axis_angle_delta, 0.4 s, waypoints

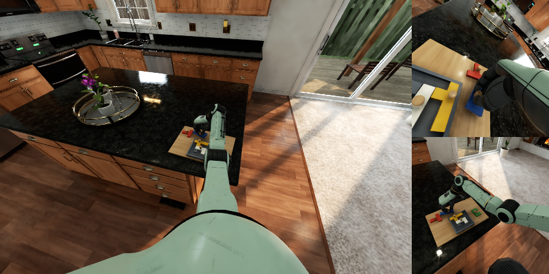R 772 253 61, 1 0 -100, 30 95 0, 9, tips 20 42 149, 31 71 150, 8 69 150, -13 49 72. Base. Camera 107 22 778, 65 19 -74, 28 -96 0

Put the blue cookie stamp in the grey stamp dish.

position: -0.1 0.0 3.2; rotation: -0.03 0.99 -0.11 0.1; gripper: 0.0; thumb: 0.0 0.7 -0.2; index: -0.1 -0.4 -0.1; middle: 0.0 -0.3 -0.2; ring: 0.0 0.1 -0.2
base: 0.0 0.0 0.0
